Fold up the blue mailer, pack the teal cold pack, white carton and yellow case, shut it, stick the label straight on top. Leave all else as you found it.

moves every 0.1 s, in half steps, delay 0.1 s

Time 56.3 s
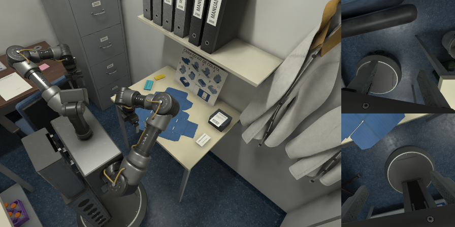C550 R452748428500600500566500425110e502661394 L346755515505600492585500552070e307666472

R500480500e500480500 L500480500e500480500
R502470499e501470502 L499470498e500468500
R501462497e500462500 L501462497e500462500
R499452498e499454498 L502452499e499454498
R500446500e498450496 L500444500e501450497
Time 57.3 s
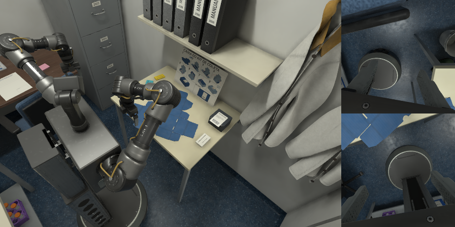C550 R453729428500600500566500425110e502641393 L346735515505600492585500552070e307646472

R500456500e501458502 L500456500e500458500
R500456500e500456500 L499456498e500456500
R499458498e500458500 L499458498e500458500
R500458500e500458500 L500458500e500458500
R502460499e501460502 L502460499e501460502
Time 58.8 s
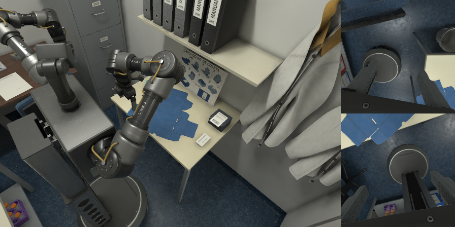C550 R452696428500600500566500425110e502610393 L346703515505600492585500552070e307615472

R502458499e500456500 L500456500e500458500
R499460498e501458502 L500458500e498458501
R499466498e500462504 L500466500e497462504
R500472500e501470506 L500474500e497468504
R500484500e502482504 L502484499e499482503
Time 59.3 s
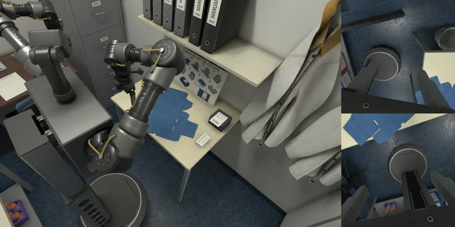C550 R452686428500600500566500425110e502600394 L346692515505600492585500552070e307605472

L502494499
hold
hold
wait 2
L501504502500502500500
L506512504501506497500
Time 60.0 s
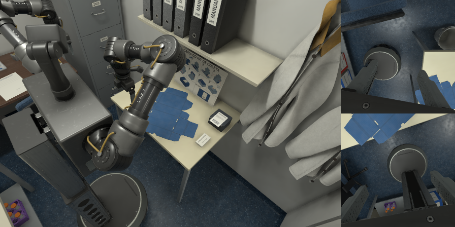C550 R452684428500600500566500425110e502597394 L346691515505600492585500552070e307602472

L513526509501510493500
L522540514502516490500
L529552519504520489500
L540564523505524487500e492560538
L552576524505528484500e493574544
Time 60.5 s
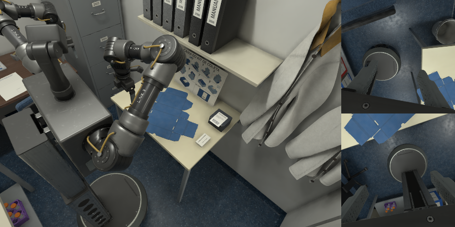C550 R452684428500600500566500425110e502597394 L351700518511599493591493541070e306612479

L564586522508534480500e499584547
L577594520510538479500e508588552
L591598518512540479500e513596554
L605602513514542480500e524604557
L621606505518544478500e537612558
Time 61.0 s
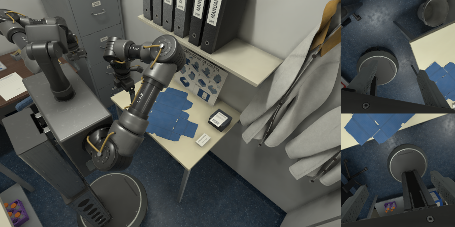C550 R452684428500600500566500425110e502597394 L370724523526596494596475509070e308636493

L632604497518544478500
L643600488521546479500
L654594478523548478500e574608551
L662586467527548478500e587602546
R502500499 L668576457530548479500e597600539
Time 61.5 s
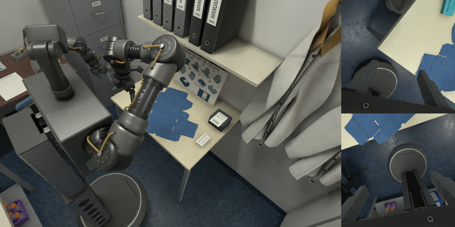C550 R452684428500600500566500425110e502597394 L401747521540592495587461470070e321659504

L669568446531548481500e607596532
L665556437530546483500e613586525
L660544430532544484500e618574518
L653532425533542486500e619566511
L645522420533540486500e620556504
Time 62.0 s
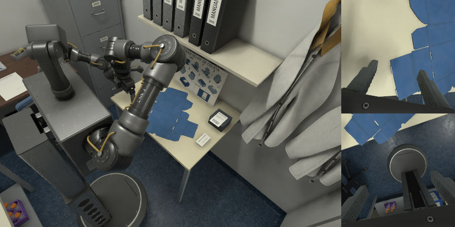C550 R453684428500600500566500425110e502597394 L443764508553585498559462429070e348682512

L635516416531538487500e616548496
L620508419532536489500e609536491
L606502421530532489500e603530487
L594498427529530490500e593522485
L579494434525526492500e582516484
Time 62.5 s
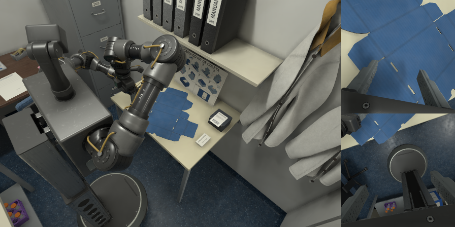C550 R453684428500600500566500425110e502598394 L478768486562578502526483405070e382694510

L567492441522522494500e572512483
L551494450518516496500e557508485
L537496462514512497500e545506487
L527494473510510497500e531502491
L515496486505506497500e515500495
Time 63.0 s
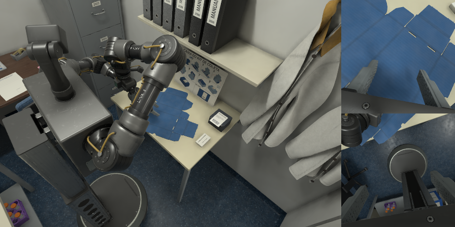C550 R453684428500600500566500425110e502597394 L492767474566575505510497401070e395696507

L505498493
hold
hold
hold
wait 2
R496502500499502503500
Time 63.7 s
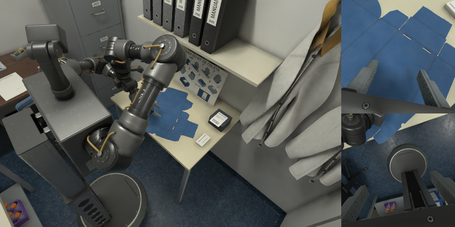C550 R453684428500600500566500425110e502597394 L494766472567574505507500400070e396696506

R489506501499504507500
R484510503498506514500
R478514504497508521500
R471518505497510526500e535538503
R463520507495512531500e539546503
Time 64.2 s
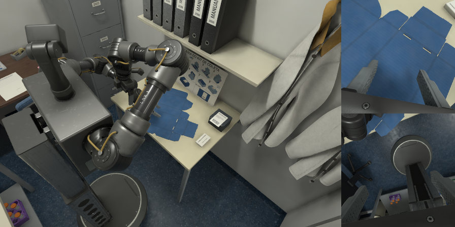C550 R449687428489599498562506422110e506602395 L494766472567574505507500400070e396696506

R457520508493516537500e546562504
R452518510492520542500e555576502
R451518513490524547500e555586500
R450514516487528551500e557594494
R451510518484530554500e557606490
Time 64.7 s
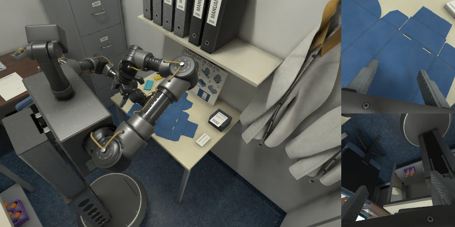C550 R437692431455589496543518412110e517618396 L494766472567574505507500400070e396696506

R452506521482534558500e555618484
R457504526481536561500e551628477
R466502530477540562500e547634468
R477502534474542564500e539640461
R488504535469542564500e530644452
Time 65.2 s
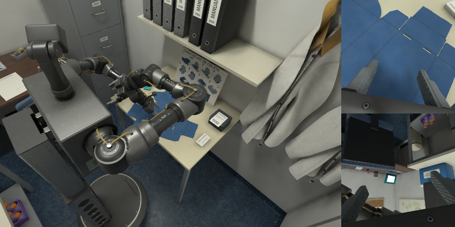C550 R426693438417555505504514401110e530647391 L494766472567574505507500400070e396696506

R500508536467542565500e519646444
R513516536463544565500e511646432
R527526536460546564500e501644421
R537536531460546564500e492638415
R545548524459546562500e482630409
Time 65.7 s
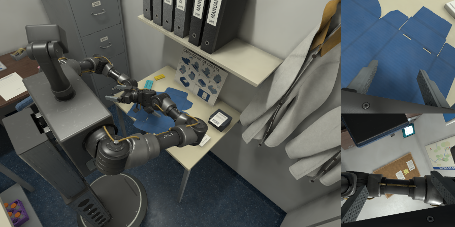C550 R430698448406504534467469411110e534690372 L494766472567574505507500400070e396696506

R553562516458544561500e475622403
R558572509461542557500e467608400
R564584500460542555500e460598395
R570592488461544552500e459584393
R578604477462544550500e457572390
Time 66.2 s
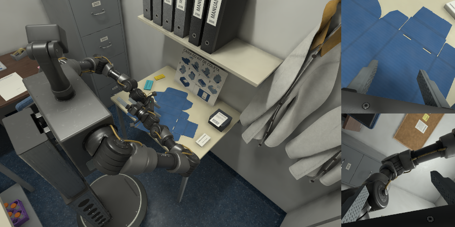C550 R444714450427481566465427441110e528712352 L494766472567574505507500400070e396696506

R582606467464544544500e459558393
R583610455465544542500e459546393
R578608446468540538500e460536401
R571602436471538532500e461526408
R560592432476534528500e464518417
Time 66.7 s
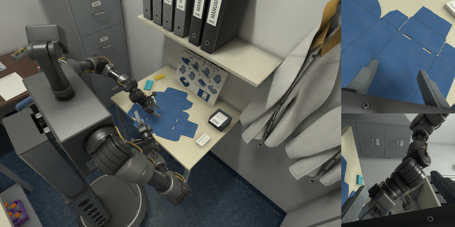C550 R464741439463485592482404478110e518726326 L494766472567574505507500400070e396696506

R550582433478530524500e467510429
R541570438481526520500e473506440
R533556446485522514500e478504451
R524542455489516510500e483502461
R519530466493512508500e489500472
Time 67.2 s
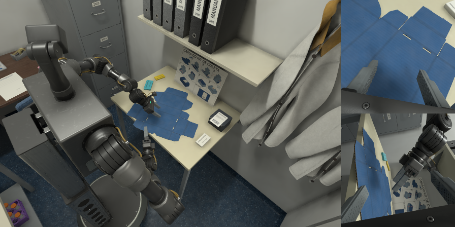C550 R475760423487497599497400497110e510728308 L494766472567574505507500400070e396696506

R510518479495508504500
R505508491
hold
hold
hold
L500510500
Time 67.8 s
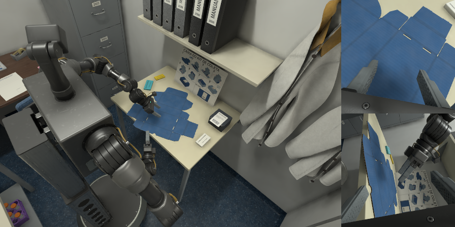C550 R477763419492500600500400500110e509728304 L494766472567574505507500400070e396696506

L500524500
L498546501
L499562503502500499500
L498566501
L500554500
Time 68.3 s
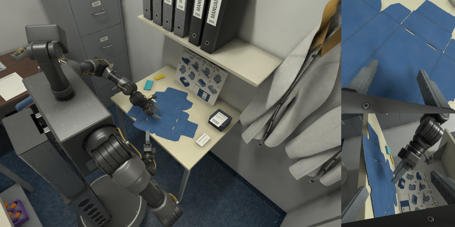C550 R477763419492500600500400500110e509728304 L494774472567574505507500400070e396700504

L498538501
L497528499
L500516500
hold
L500512500
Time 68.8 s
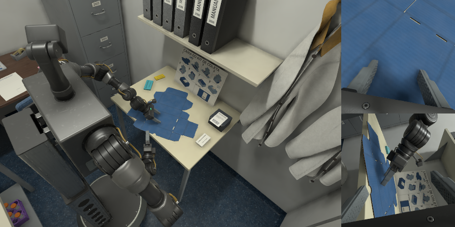C550 R477763419492500600499400500110e509728304 L494783472567574505507500400070e396705501

hold
hold
L492512493502506504500
L484512486502512504500
L475512477500518504500
L468512471500522504500
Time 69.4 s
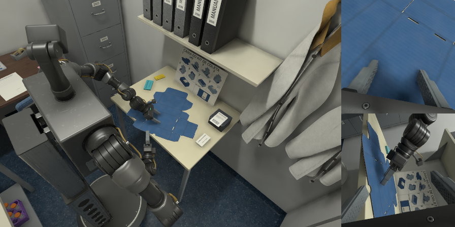C550 R477763419492500600500400500110e509728304 L493783471568573502503500400070e396705501

L465512470502524504500
L467512469502524504500
L471512472502522504500
L473512477502518504500
R500500500
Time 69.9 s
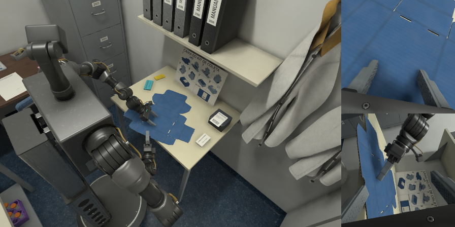C550 R477763419492500600500400500110e509728304 L486783464567573489485500401070e392703503

L487512491502506504500
L491508495
L492500497
L492484502
L488464508
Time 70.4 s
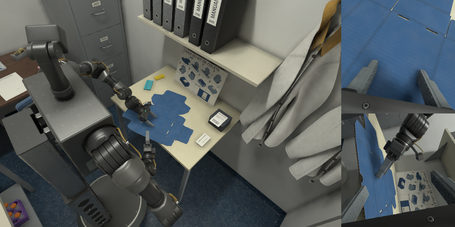C550 R477763419492500600500400500110e509729304 L484782463566574488482500402070e391702504

L480442514
L471436519e474450533
L475448517e477458527
L482466513
L492482506
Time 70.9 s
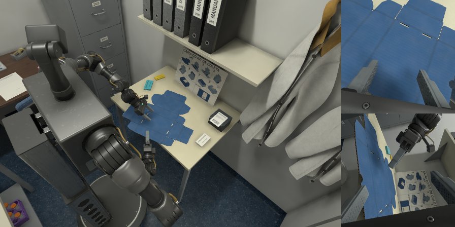C550 R477763419492500600500400500110e509728304 L479770467566574488482501402070e386694510

hold
hold
hold
L505510497500496500500
L511522495498490501500
L520538490498484501500
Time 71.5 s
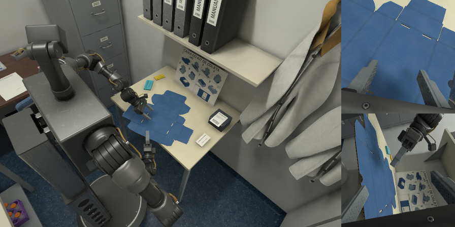C550 R477763419492500600500400500110e509729304 L480770467566574490485500401070e386694510

L528550489500478500500
L526552485500480500500
L519546489500484500500
L511534495
L504526498502496499500
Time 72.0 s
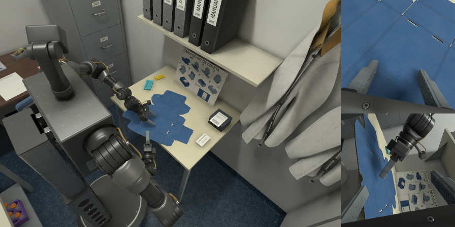C550 R477763419492500600500400500110e509729304 L485781464567575499499499400070e391703504

L501516502
L498510501
hold
hold
L497510499499504503500
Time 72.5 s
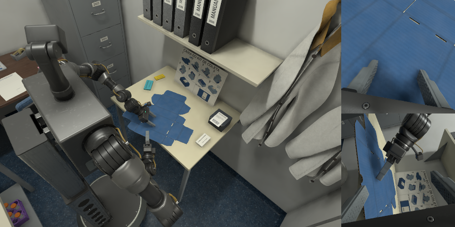C550 R477763419492500600499400500110e509728304 L485783464568574500500500400070e391705502

L497510499499508503500
L496510497501512502500
L496512495501516502500
L497512495499516503500
L495512494500518504500
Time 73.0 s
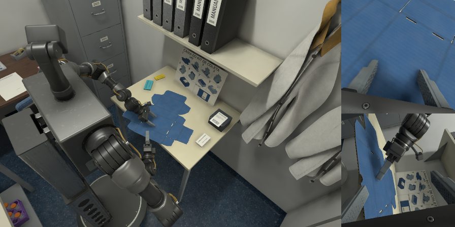C550 R477763419492500600500400500110e509729304 L485783464568573495492500400070e391704503

L495512494500516504500
L496512495501514502500
hold
L496512497
L496508497500504504500
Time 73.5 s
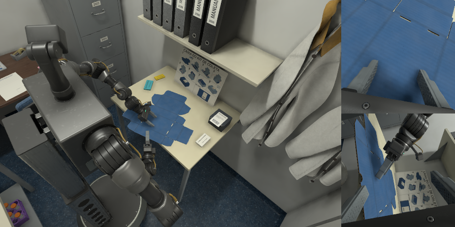C550 R477763419492500600500400500110e509729304 L485783463567573489484500401070e391703504

L495502498
L491484500
L487464504
L480442514
L474436519
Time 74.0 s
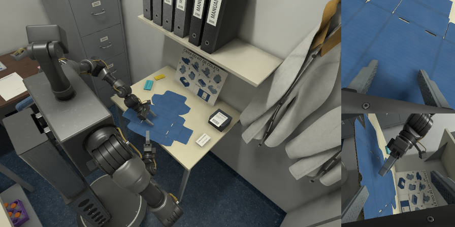C550 R477763419492500600500400500110e509729304 L483777464566574488482500402070e389698507

L476448519
L482464513
L491484504
L496494502
hold
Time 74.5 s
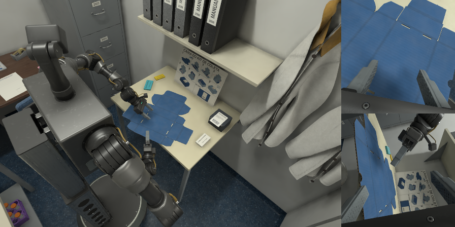C550 R477763419492500600500400500110e509729304 L479769467566574488482500402070e384693511

L500500500
Le505494502
hold
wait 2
L505508497500496500500
L511518495500490500500
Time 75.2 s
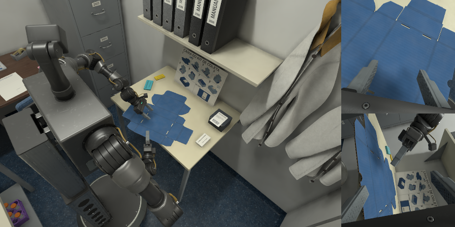C550 R477763419492500600500400500110e509728304 L479769467566574488482500402070e385692511

L519536489500484500500
L525550488502480499500
L524554486502482499500
L520546490500484500500
L511534495
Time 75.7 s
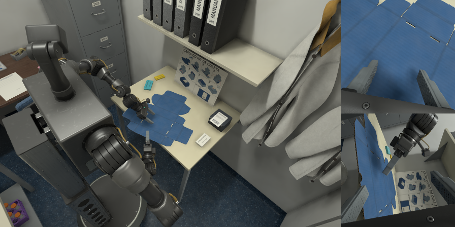C550 R477763419492500600500400500110e509728304 L484779464567574497496500400070e391703504

L504526498
L500516500
hold
L497508499
hold
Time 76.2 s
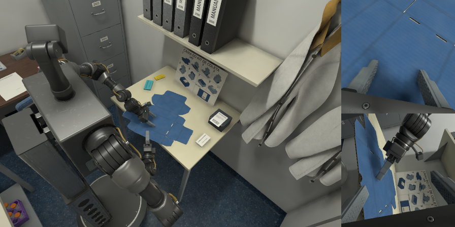C550 R477763419492500600499400500110e509728304 L485783464567574499499500400070e391705502

hold
L497510499501504502500
L498510496501510502500
L497510495501516502500
L496512495499520503500
L496512495499520503500
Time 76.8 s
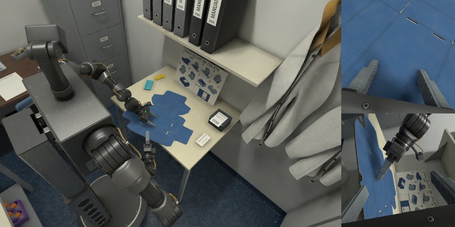C550 R477763419492500600500400500110e509728304 L485783464568573495492500400070e391704503

L496512495502518504500
hold
hold
L495508498
L495500498
L491484500
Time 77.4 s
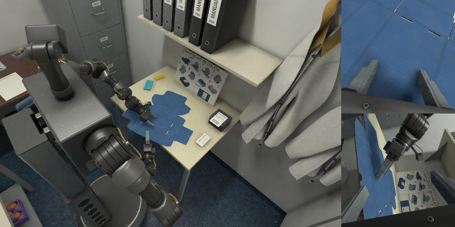C550 R477763419492500600500400500110e509728304 L485783463567574489484500401070e392702504

L487464506
L480444514
L472436520
L475446517
L482464513
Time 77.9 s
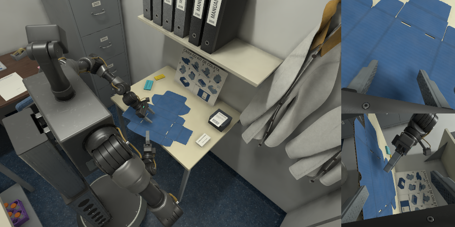C550 R477763419492500600500400500110e509728304 L481773465566574489483501401070e387696509

L492482506e494482510
Le500490504
hold
hold
hold
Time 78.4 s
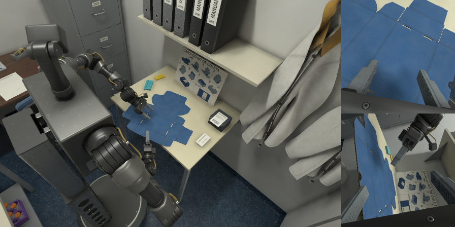C550 R477763419492500600500400500110e509728304 L479768467566574489483500402070e385692511

L504510498500498500500
L508522494497494499500
L516538488497486499500
L524550486500482500500
L525552483502482499500
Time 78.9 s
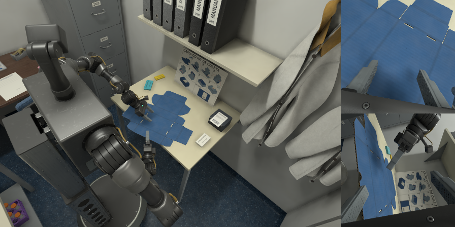C550 R477763419492500600500400500110e509728304 L481774466567574492489499401070e387695509

L519546489502486499500
L508534494500492500500
L502524499500496500500
L500514500
L499510498
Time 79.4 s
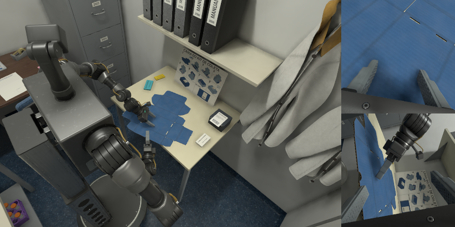C550 R477763419492500600500400500110e509728304 L484783464567574498498500400070e391704502

hold
hold
hold
L499510498499506503500
L499510498499510503500
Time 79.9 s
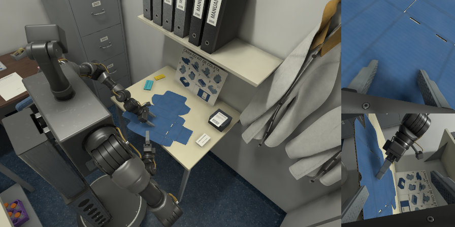C550 R477763419492500600499400500110e509728304 L484783464568574498497500400070e391705502

L500512496499516503500
L500512496501518502500
L500512496501518502500
L498514496499516503500
hold
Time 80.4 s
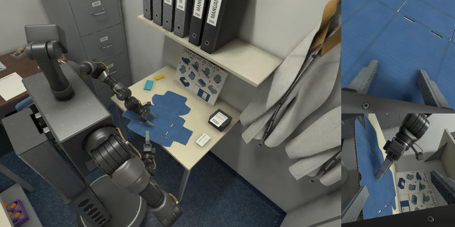C550 R477763419492500600499400500110e509728304 L485783463567574490486500401070e391703503

L497512499
L497508499
L497502499501504502500
L494484501
L487464506e494470521
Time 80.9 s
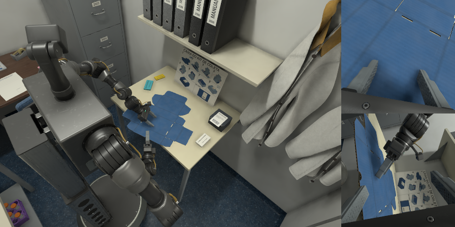C550 R477763419492500600500400500110e509728304 L485783463566574488483500401070e391702504

L480442514
L471438519
L473448518
L482464513
L492482506
